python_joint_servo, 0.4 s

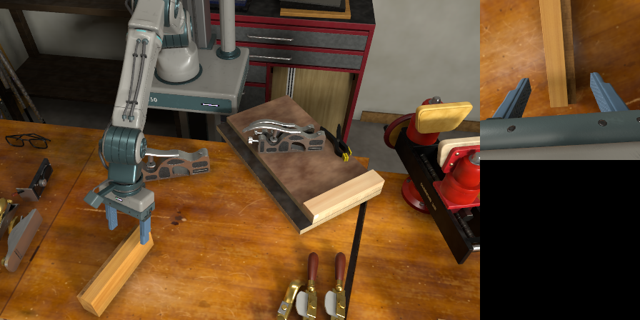R joints -15 48 -12 72 4 47 23, 736 68 104, 24 -8 -97, -30 -95 0, 77. Torso joints 579. Camera 1214 401 876, -68 -11 -72, -16 99 -1
arm.servo_j([-0.260, 0.834, -0.216, 1.263, 0.067, 0.825, 0.400])
arm.gripper.move(0.077)
torso.move(0.579)

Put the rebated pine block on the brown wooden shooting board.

arm.servo_j([-0.250, 0.853, -0.218, 1.241, 0.068, 0.818, 0.398])
